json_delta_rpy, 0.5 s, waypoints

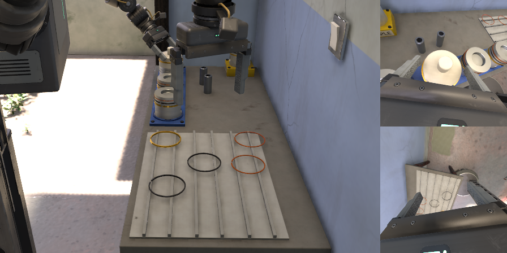R 417 -403 409, 0 0 -100, -97 -26 0, 110. L 487 601 144, 59 -47 -66, -62 -79 0, 107. Base. Camera 257 -1056 700, 17 86 -47, 98 -18 2

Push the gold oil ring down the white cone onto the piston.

{"right": {"position": {"x": -0.3, "y": 0.1, "z": 0.2}}, "left": {"position": {"x": 0.1, "y": 0.1, "z": -1.4}, "grip": 0.87}}
